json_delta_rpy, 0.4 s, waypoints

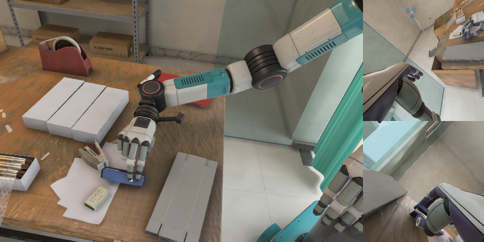R 585 -368 28, 49 44 -76, 53 54 65, 25, tips 16 29 120, 23 68 123, 6 71 122, -8 29 64, -17 31 57. L 380 -41 168, 0 0 -100, -100 0 0, 93, tips 15 10 122, 21 -103 119, 4 -105 123, -13 -106 119, -28 -101 98. Camera 770 -9 525, -50 -59 -64, -80 60 8

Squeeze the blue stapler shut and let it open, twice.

{"right": {"position": {"x": 26.9, "y": -8.7, "z": 4.8}, "rotation": {"roll": -10.4, "pitch": 11.4, "yaw": -1.0}, "grip": 0.11, "thumb": {"thumb_x": 3.7, "thumb_y": 30.3, "thumb_z": -14.6}, "index": {"index_x": -1.6, "index_y": -18.0, "index_z": -4.7}, "middle": {"middle_x": -0.3, "middle_y": -14.5, "middle_z": -5.0}, "ring": {"ring_x": -0.3, "ring_y": -0.2, "ring_z": -1.0}, "little": {"little_x": 0.5, "little_y": 0.0, "little_z": 0.7}}, "left": {"position": {"x": 0.0, "y": -0.1, "z": 0.1}}}
